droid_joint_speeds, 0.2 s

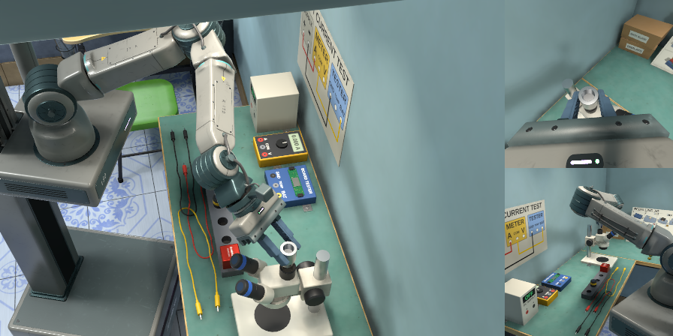R joints -23 68 -84 105 -62 -55 -74, 659 -301 1075, 69 -32 -64, -42 -91 0, 33. Torso joints 582. Camera 686 -938 2056, -10 65 -75, 99 16 1

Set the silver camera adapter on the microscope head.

[0.03, 0.00, 0.01, -0.03, -0.01, 0.00, 0.01, 0.81, 0.000]
